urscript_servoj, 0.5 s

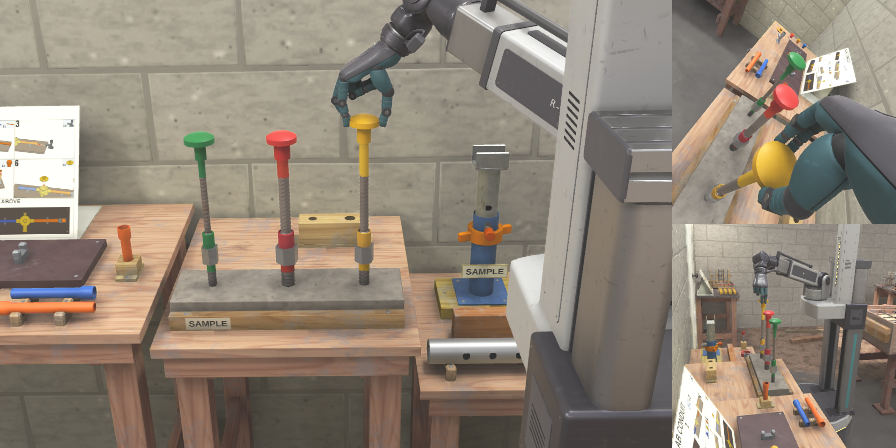R joints -34 106 74 27 -80 -46, 494 409 1143, -1 -1 -100, 15 99 -1, 46, tips 14 12 123, 24 72 123, 6 72 123, -8 29 64, -17 30 56. Torso joints 695. Base. Camera -830 449 1566, 90 1 -43, 0 -100 -2
servoj([-0.5880, 1.8430, 0.074, 0.4685, -1.4010, -0.8046])
rq_move(130)
set_thumb([0.014, 0.012, 0.123])
set_index([0.024, 0.072, 0.123])
set_middle([0.006, 0.072, 0.123])
set_ring([-0.008, 0.029, 0.064])
set_little([-0.017, 0.030, 0.056])
set_torso([0.695])
set_base([0.000, 0.000, 0.0000])

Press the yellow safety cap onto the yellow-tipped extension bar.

servoj([-0.5893, 1.8195, 0.072, 0.4698, -1.3793, -0.8149])
rq_move(170)
set_thumb([0.015, 0.041, 0.115])
set_index([0.022, 0.055, 0.119])
set_middle([0.006, 0.054, 0.117])
set_ring([-0.008, 0.029, 0.063])
set_little([-0.016, 0.031, 0.057])
set_base([0.000, 0.000, 0.0001])
